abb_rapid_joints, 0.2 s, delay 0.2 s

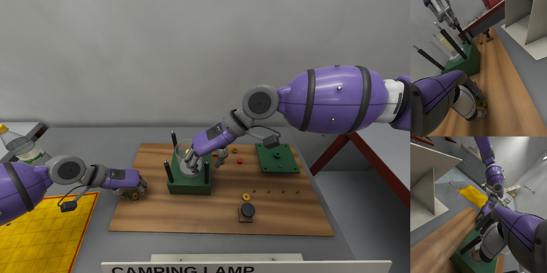R joints 118 39 -104 109 113 -44 -44, 417 -4 909, -1 5 -100, -17 98 6, 45, tips 14 17 124, 24 76 125, 6 76 125, -10 40 66. L joints 60 70 -63 106 94 -41 -52, 401 236 756, 0 0 -100, -34 94 0, 15, tips 15 -28 125, 24 -60 126, 6 -56 126, -10 -43 56. Torso joints 409. Base. Head 0 47. Camera 173 0 1289, 68 0 -73, 0 -100 0
T_ROB_R: MoveAbsJ [118.0,39.3,-103.8,108.9,113.1,-44.2,-44.1], vmax, fine, tool0;
T_ROB_R: g_MoveTo 44.7;
T_ROB_R: Set_thumb [14.4,16.7,124.0];
T_ROB_R: Set_index [24.0,76.5,125.4];
T_ROB_R: Set_middle [5.9,76.2,125.0];
T_ROB_R: Set_ring [-9.7,40.1,65.6];
T_ROB_L: MoveAbsJ [60.5,69.5,-62.9,106.0,94.5,-41.0,-51.7], vmax, fine, tool0;
T_ROB_L: g_MoveTo 14.9;
T_ROB_L: Set_thumb [15.1,-27.9,124.8];
T_ROB_L: Set_index [23.7,-59.6,125.9];
T_ROB_L: Set_middle [6.0,-56.1,126.1];
T_ROB_L: Set_ring [-9.9,-43.2,56.1];
Set_torso [409.3];
Set_base [0.0,0.0,0.0];
Set_head [0.1,47.0];

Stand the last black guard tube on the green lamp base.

T_ROB_R: MoveAbsJ [122.6,40.2,-103.1,110.6,115.5,-45.8,-41.4], vmax, fine, tool0;
T_ROB_R: Set_thumb [14.5,16.8,124.0];
T_ROB_R: Set_middle [5.9,75.8,124.9];
T_ROB_R: Set_ring [-9.8,39.9,65.2];
T_ROB_L: MoveAbsJ [60.7,69.9,-62.8,106.5,94.4,-41.1,-51.4], vmax, fine, tool0;
T_ROB_L: g_MoveTo 0.3;
T_ROB_L: Set_thumb [17.5,-47.9,118.8];
T_ROB_L: Set_index [21.3,-46.7,121.1];
T_ROB_L: Set_middle [5.8,-48.4,122.9];
T_ROB_L: Set_ring [-9.8,-42.8,56.1];
Set_torso [406.5];
